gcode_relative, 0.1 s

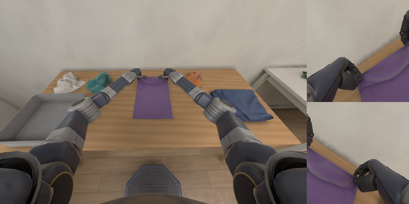R 804 -104 878, 41 14 -90, 91 5 42, 0, tips 20 45 122, 25 60 126, 4 57 125, -12 52 122, -27 54 109. L 803 111 878, 41 -14 -90, -91 6 -42, 0, tips 17 -45 122, 18 -62 126, 3 -56 125, -12 -51 122, -27 -53 109. Base. Head 0 52. Camera 111 0 1426, 62 0 -79, 0 -100 0

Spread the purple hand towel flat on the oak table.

T1 G91 G1 X-5.8 Y0.4 Z-1.6 A0.0 B-0.7 C0.0 S0.0
T2 G91 G1 X-5.8 Y0.7 Z-1.4 A0.0 B-0.7 C0.2 S0.0
